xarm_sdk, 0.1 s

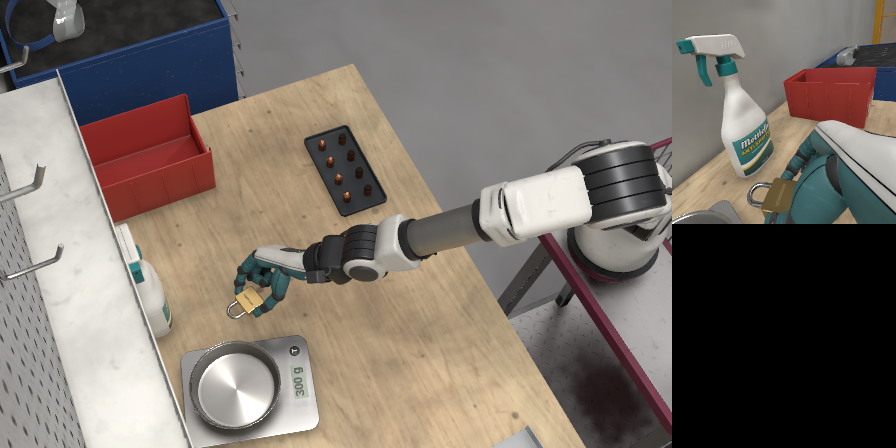R 974 -210 104, 64 20 -74, 29 -96 0, 21, tips 15 22 124, 15 71 125, 7 45 63, -10 43 56. Camera 1106 343 1300, -23 -45 -86, -91 41 3
arm.set_servo_cartesian([974.2, -210.0, 104.2, -179.8, -42.1, 16.6])
arm.set_gripper_position(186)
arm.move_thumb(14.9, 22.0, 124.1)
arm.move_index(14.5, 71.1, 125.3)
arm.move_middle(6.6, 44.9, 63.1)
arm.move_ring(-10.1, 42.6, 55.8)

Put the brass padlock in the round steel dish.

arm.set_servo_cartesian([1001.5, -167.1, 105.4, -179.7, -42.1, 21.1])
arm.set_gripper_position(52)
arm.move_thumb(17.0, 42.8, 118.5)
arm.move_index(17.8, 49.3, 119.3)
arm.move_ring(-10.1, 42.6, 55.7)
